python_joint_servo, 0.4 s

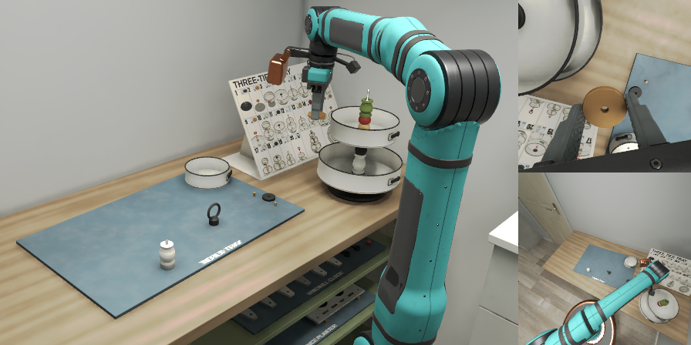R joints -15 -7 103 0 84 -60, 570 138 1000, 0 1 -100, -97 26 0, 45. Camera -835 310 1497, 90 -2 -43, 0 -100 4
arm.servo_j([-0.263, -0.117, 1.790, 0.006, 1.465, -1.044])
arm.gripper.move(0.045)

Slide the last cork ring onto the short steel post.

arm.servo_j([-0.107, -0.062, 1.590, -0.001, 1.614, -1.199])
arm.gripper.move(0.036)
